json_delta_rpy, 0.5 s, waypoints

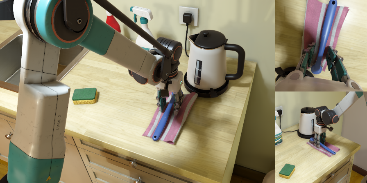R 593 11 946, 0 1 -100, -21 98 1, 46. Camera -9 -417 1722, 53 51 -68, 61 -78 -11

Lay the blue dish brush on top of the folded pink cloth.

{"arm": {"position": {"x": -9.1, "y": 17.9, "z": 65.0}}}
